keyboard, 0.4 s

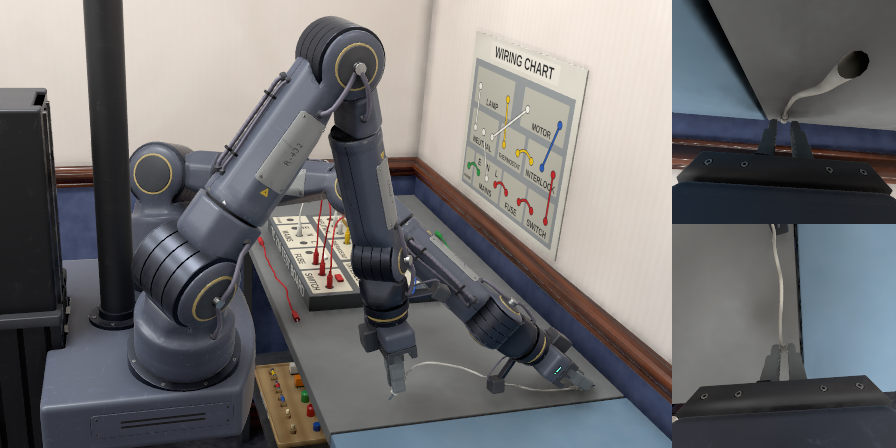R 134 690 1068, 19 98 5, 28 0 -96, 11. L 463 727 1161, 79 58 21, -26 0 96, 19. Base. Camera 750, 2 37 93, 100 -6 0

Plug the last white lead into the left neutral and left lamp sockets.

R> x11 L> f10
